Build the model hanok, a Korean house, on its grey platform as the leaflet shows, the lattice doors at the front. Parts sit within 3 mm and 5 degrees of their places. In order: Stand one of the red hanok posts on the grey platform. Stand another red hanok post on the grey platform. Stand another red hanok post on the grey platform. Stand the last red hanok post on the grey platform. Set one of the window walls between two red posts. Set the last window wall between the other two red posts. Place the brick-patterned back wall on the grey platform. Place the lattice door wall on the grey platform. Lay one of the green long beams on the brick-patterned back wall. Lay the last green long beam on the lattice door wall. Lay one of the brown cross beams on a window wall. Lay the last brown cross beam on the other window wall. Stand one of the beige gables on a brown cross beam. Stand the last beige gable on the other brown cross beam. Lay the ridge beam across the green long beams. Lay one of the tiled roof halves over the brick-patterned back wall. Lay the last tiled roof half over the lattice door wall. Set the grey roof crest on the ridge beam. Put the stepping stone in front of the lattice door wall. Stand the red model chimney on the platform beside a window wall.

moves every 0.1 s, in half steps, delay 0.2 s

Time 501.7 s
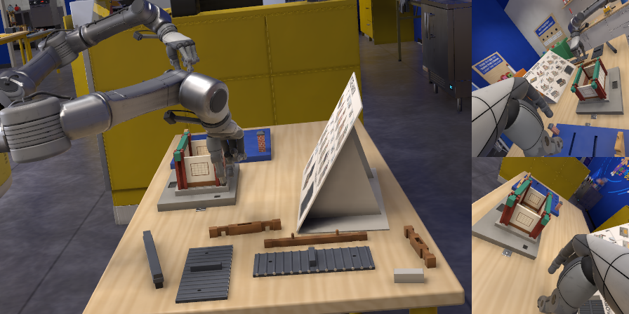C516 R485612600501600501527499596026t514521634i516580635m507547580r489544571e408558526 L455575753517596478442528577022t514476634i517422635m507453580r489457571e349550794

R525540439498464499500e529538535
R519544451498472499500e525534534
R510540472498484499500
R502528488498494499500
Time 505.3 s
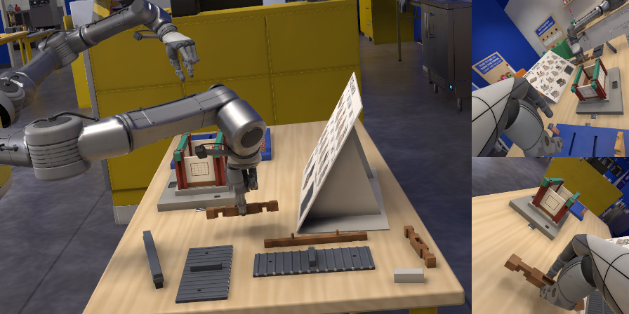C516 R491624587500600500496500600003t516536634i517561635m507548569r489546561e414569533 L455575753517596478442528577022t514476634i517422635m507453580r489457571e349550794

R478442585502504501500t503529488e512470524 L498498499
R478442585t503529488e511468526
R476444585503502499500t503529488e514468530
R475444586503502499500t503529488
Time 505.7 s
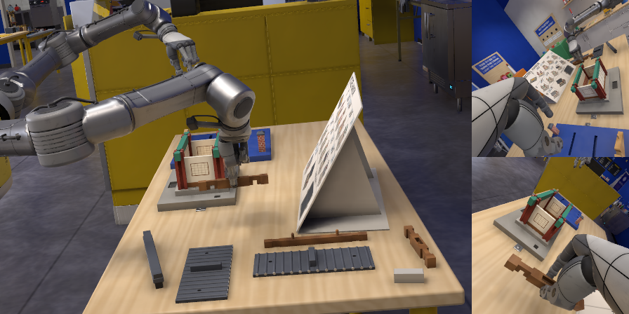C516 R487613605500600500498500600003t516536634i517561635m507549568r489547560e415563536 L455575753517596477442528577022t514476634i517422635m507453580r489457571e349550794

R476444585503504499500t503529488
R478446585t503529488
R476452589503502499500t503529488e518472548
R476464593503504499500t503529488
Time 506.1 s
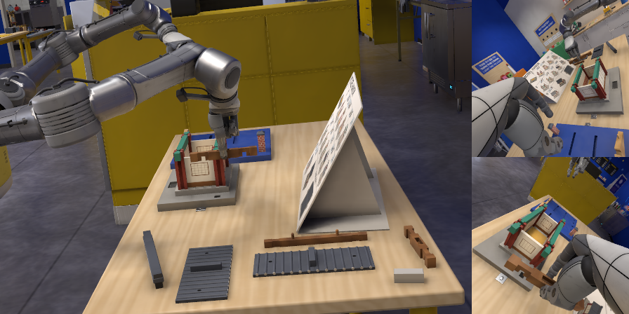C516 R483601624500600501500499600003t516536634i517561635m507549568r489547560e418556542 L455575753517596477442528577022t514476634i517422635m507453580r489457571e349550794

R474476597t503529488
R473488599501504498500t503529488
R473492599t503529488e518488561
R473496599503504499500t503529488e516486565
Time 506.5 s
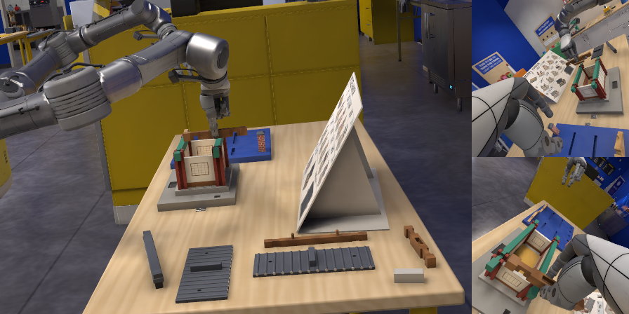C516 R478595645500600502502498600003t516536634i517561635m507549568r489547560e421551552 L455575753517596478442528577022t514476634i517422635m507453580r489457571e349550794

R473498599t503529488e516490569
R473500599503502499500t503529488e514496573
R473502599503504499500t503529488e511498574
R474510593t503529488e509502573
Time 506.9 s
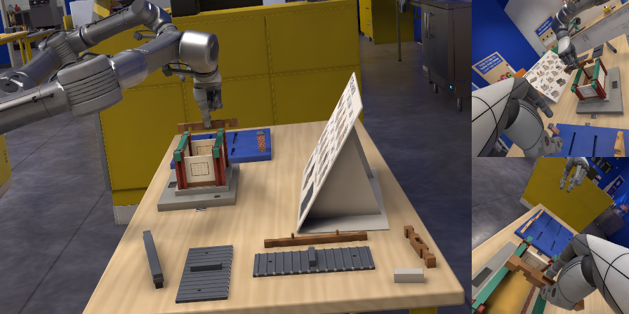C516 R473594666500600502505498600003t516536634i517561635m507549568r489547560e425548565 L455575753517596478442528577022t514476634i517422635m507453580r489457571e349550794

R478518581501504498500t503529488
R485526551t503529488
R493528521t503529488
R497520501503500499500t503529488
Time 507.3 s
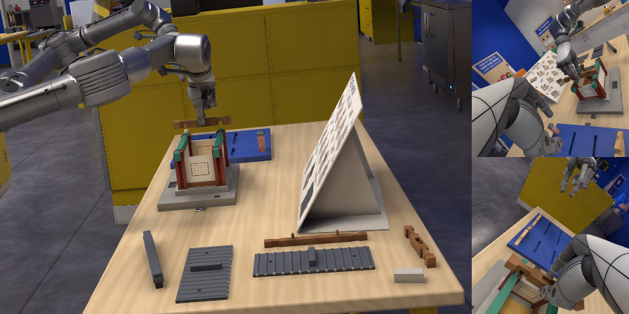C516 R468597686501600502507498600003t516536634i517561635m507549568r489547560e426547580 L455575753517596478442528577022t514476634i517422635m507453580r489457571e349550794

Rt503529488
Rt503529488
Rt503529488
Rt503529488
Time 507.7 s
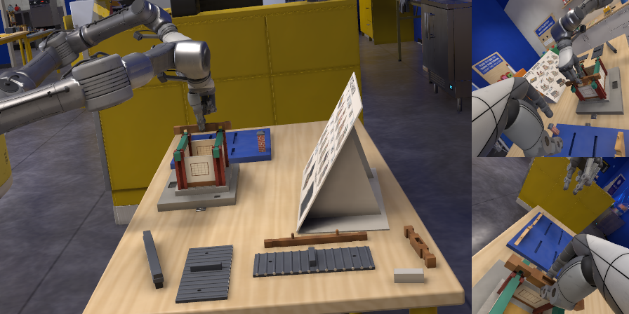C516 R468601687501600503507497600003t516536634i517561635m507549568r489547560e427549582 L455575753517596478442528577022t514476634i517422635m507453580r489457571e349550794

R499506497t503529488
R497514496503500499500t503529488
R496518498t503529488
R497520496t503529488
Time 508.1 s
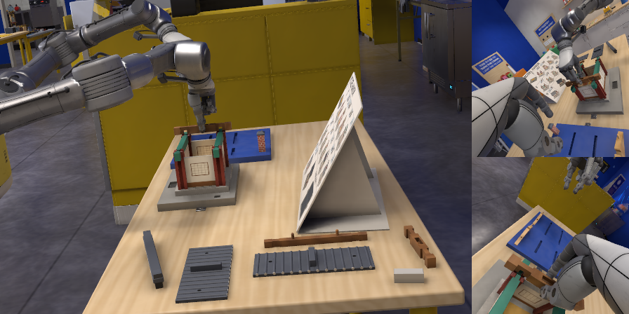C516 R468602687501600503507497600003t516536634i517561635m507549568r489547560e427550582 L455575753517596477442528577022t514476634i517422635m507453580r489457571e349550794

R499518497t503529488
R498516499t503529488
Rt503529488
R496502498t503529488
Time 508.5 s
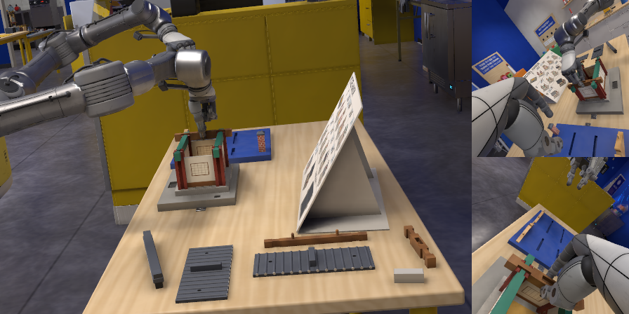C516 R468606687501600504507496600003t516536634i517561635m507549568r489547560e428553581 L455575753517596477442528577022t514476634i517422635m507453580r489457571e349550794

Rt503529488
Rt503529488
Rt502523492i504477490 L498496499
Rt500508498i501492497 L496486503
R498502499t500499500i499500500 L492476511500502500500
Ri499501500 L481476540500506500500
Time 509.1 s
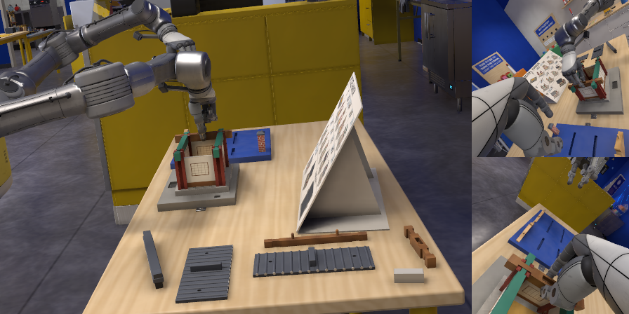C516 R468607687501600504507496600003t516536634i518562636m507549568r489547560e428553581 L455575753517596478442528577022t514476634i517422635m507453580r489457571e349550794

R497500496i500501500 L472484567500510500500
Rt500500499 L465492583500512500500
R498496499t499498499i499502499 L462494591500514500500e504498500
Rt499494500i499508499m500499503r500499503 L461494592502516501500
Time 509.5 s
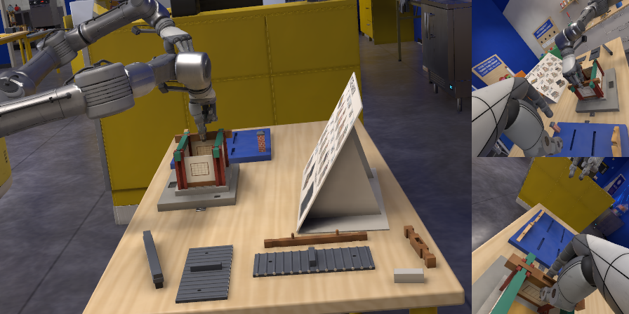C516 R468607687501600504507496600006t516534634i517564636m507549568r489547560e428553581 L452571761516596477445528579022t514476634i517422635m507453580r489457571e348549794

R496494498t499490500i499512499m500499504r500497506 L461494592502516501500
R497494496t498490500i499512500m500499508r500497507 L462496591501514503500
R499490497i500509500m500500505r500498507 L462498591501514503500
R498476499i500505501m500500506e497484510 L464504585502514501500
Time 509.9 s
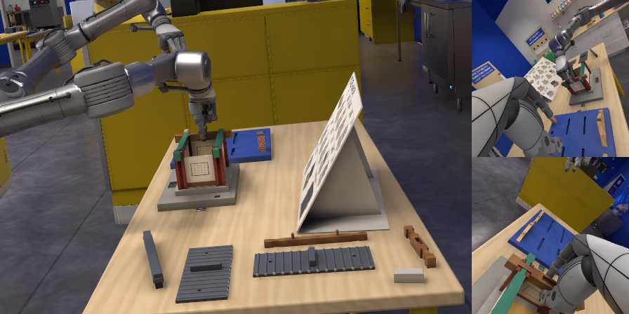C516 R468607687501600504507496600015t515528634i517571635m507548571r489546563e428553581 L444570781514596475454529584022t514476634i517422635m507453580r489457571e348549794

R501460494500502500500t500499501m499499505r500500503 L467514575502512501500
R515450472498512499500 L478522547501508503500
R532450447499522502500m500500502r500500501 L489524517
R544454428499530502500 L496516500504502502500
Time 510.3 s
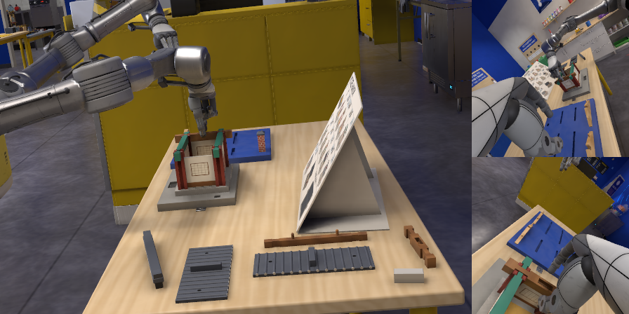C516 R468602687501600504508496600026t514521634i516580636m507547578r489544570e427550581 L437572800512596473463529588022t514476634i517422635m507453580r489457571e354552793

R551460420500536500500
R554464418500538500500e486470459
R554466418499536502500e485470465
R554464418499536502500
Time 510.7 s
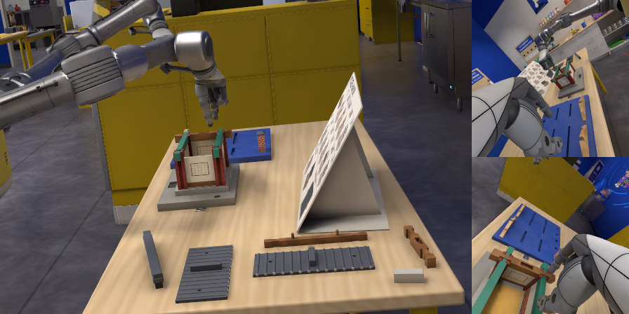C516 R477593673501600503529496596026t514521634i516580636m507547580r489544571e425543572 L436575802511596474464528589022t514476634i517422635m507453580r489457571e355553793

R553466417497536501500
R553464415498536499500
R554464418500536500500
R554466418499538502500e488480489
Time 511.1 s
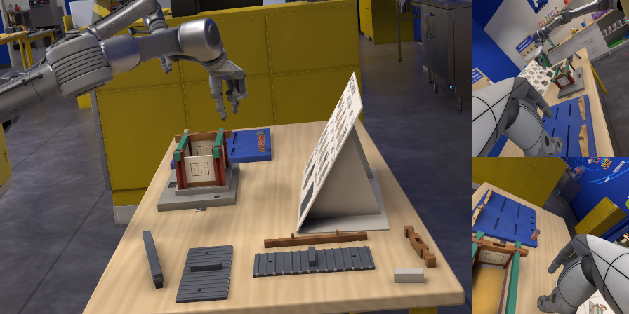C516 R489586656501600503553497585026t514521634i516580636m507547580r489544571e421538563 L436575803510596474464528589022t514476634i517422635m507453580r489457571e355553793

R554466418497538501500
R553462420498536499500
R552464419498536499500
R553466417498536499500
